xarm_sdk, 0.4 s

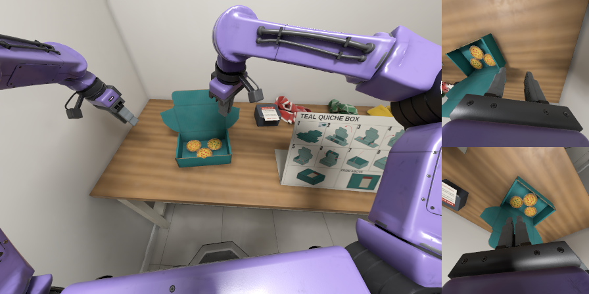R 503 -63 297, 24 4 -97, -67 72 -14, 8. L 572 276 229, 12 -26 -96, 53 84 -16, 40. Base. Camera 126 -8 583, 62 -7 -78, -11 -99 0
right.set_servo_cartesian([502.5, -63.5, 297.0, -171.7, 11.5, -135.4])
right.set_gripper_position(74)
left.set_servo_cartesian([572.0, 276.4, 229.1, -170.5, 13.5, 150.0])
left.set_gripper_position(363)
base.move(0.0, 0.0, 0.0)

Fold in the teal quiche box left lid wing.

right.set_servo_cartesian([604.7, 41.1, 326.0, -160.1, 15.5, -99.4])
right.set_gripper_position(2)
left.set_servo_cartesian([627.1, 224.4, 235.0, -175.6, 23.5, 107.4])
